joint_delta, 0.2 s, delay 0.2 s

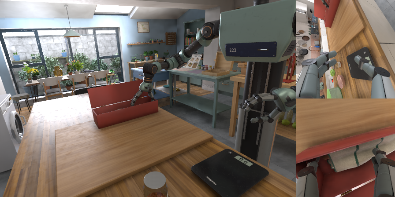R joints -9 55 106 46 -77 30, 447 -470 89, 26 -7 -96, 93 -27 27, 126, tips 0 -75 146, 12 74 147, -12 74 147. L joints -36 38 141 56 -44 -25, 360 142 186, 55 -65 -52, -41 33 -85, 44, tips 0 31 146, 12 -30 147, -12 -30 147. Torso joints 896. Base. Camera 1006 386 463, -55 -78 -31, -80 59 -6

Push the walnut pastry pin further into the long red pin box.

R441502523431606542500t500500500i500499500m500499500 Lt500500500i500500500m500500500 B500500500
